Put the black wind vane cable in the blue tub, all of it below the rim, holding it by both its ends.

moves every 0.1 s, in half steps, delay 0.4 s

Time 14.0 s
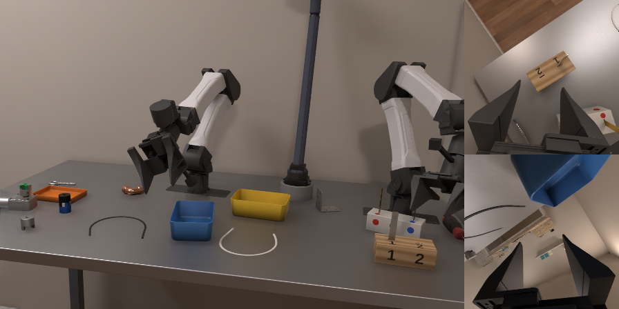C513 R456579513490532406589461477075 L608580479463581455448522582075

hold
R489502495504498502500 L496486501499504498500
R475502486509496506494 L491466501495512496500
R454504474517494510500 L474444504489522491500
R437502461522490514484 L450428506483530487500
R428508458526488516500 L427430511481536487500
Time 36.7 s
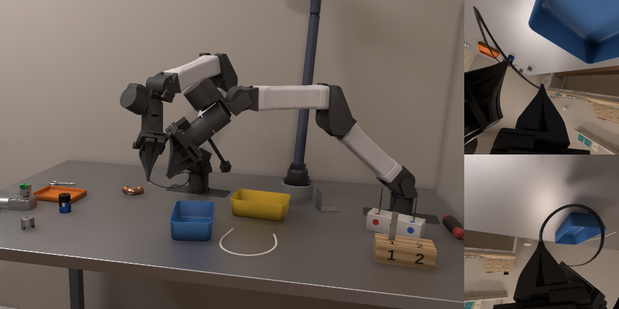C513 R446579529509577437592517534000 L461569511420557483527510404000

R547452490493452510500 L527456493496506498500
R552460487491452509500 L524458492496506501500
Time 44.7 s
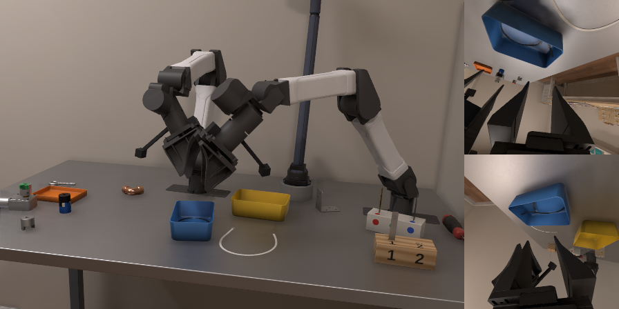C513 R472574518549572451529539587046 L484572496428568486520501402045

done
